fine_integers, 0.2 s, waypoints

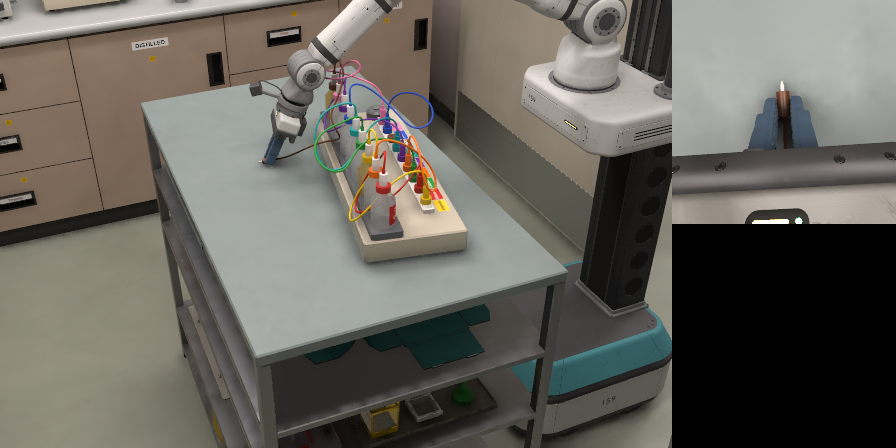R 813 -114 16, 40 -10 -91, -26 -97 0, 11. Base. Camera 1285 1487 924, -30 -78 -55, -92 38 -3
81315,-11448,1572,29943,-3884,6450,1134,0,0,0

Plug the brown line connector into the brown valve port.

81162,-9625,8765,30051,-7793,6918,31,7,0,0
